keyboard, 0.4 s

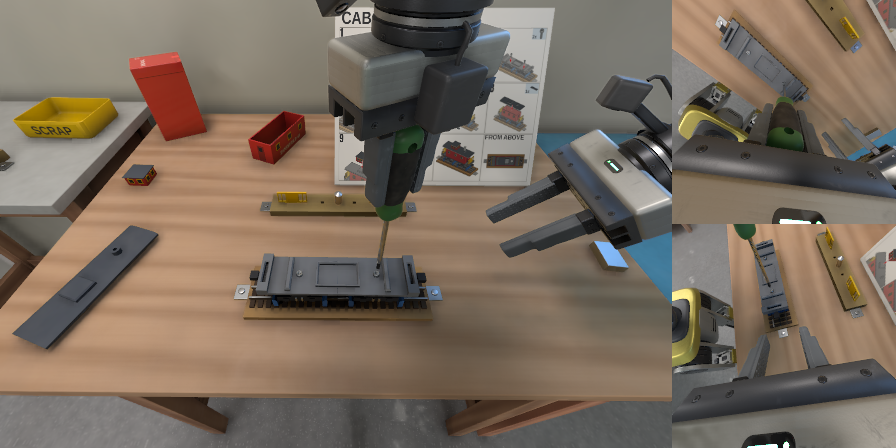R 201 254 221, -71 71 3, 5 0 100, 43. L 55 174 207, 1 100 0, 89 -1 46, 32. Base. Head 0 48. Camera 386, 0 74 67, 100 0 0

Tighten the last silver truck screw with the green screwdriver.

L> f15 e2 x10
